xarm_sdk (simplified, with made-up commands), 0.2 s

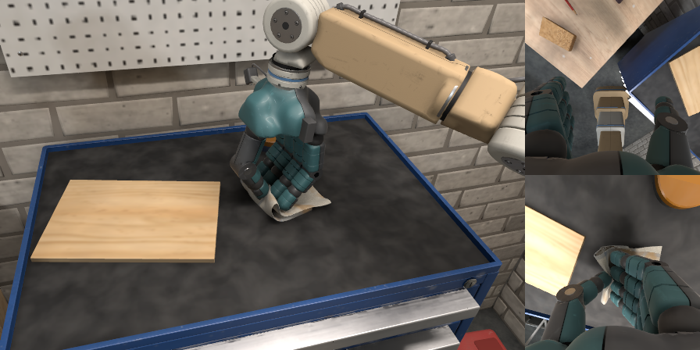R 492 -509 1000, 6 9 -99, -53 -84 -11, 0, tips 0 -15 180, 43 7 184, 14 7 184, -14 7 184, -43 7 184. L 656 -25 1133, 0 0 -100, 0 -100 0, 156, tips 0 97 180, 43 -93 183, 14 -93 183, -14 -93 183, -43 -93 183. Camera 230 3 1456, 38 -70 -61, -86 -50 4
right.set_servo_cartesian([492.4, -508.9, 1000.5, -173.9, 0.1, -32.1])
right.set_gripper_position(0)
right.move_thumb(0.0, -15.2, 180.4)
right.move_index(42.7, 6.8, 183.6)
right.move_middle(14.2, 6.8, 183.6)
right.move_ring(-14.2, 6.8, 183.6)
right.move_little(-42.7, 6.8, 183.5)
left.set_servo_cartesian([655.8, -24.9, 1132.9, -179.9, 0.1, 0.2])
left.set_gripper_position(850)
left.move_thumb(0.0, 96.6, 180.2)
left.move_index(42.7, -93.4, 183.4)
left.move_middle(14.2, -93.4, 183.4)
left.move_ring(-14.2, -93.4, 183.4)
left.move_little(-42.7, -93.4, 183.4)

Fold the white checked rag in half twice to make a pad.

right.set_servo_cartesian([492.4, -508.2, 999.1, -174.4, 0.2, -32.0])
right.move_thumb(0.0, -3.5, 175.8)
right.move_index(42.7, 2.2, 181.8)
right.move_middle(14.2, 2.2, 181.8)
right.move_ring(-14.2, 2.2, 181.8)
right.move_little(-42.7, 2.2, 181.8)
left.set_servo_cartesian([655.5, -25.1, 1132.9, -179.8, 0.2, 0.2])
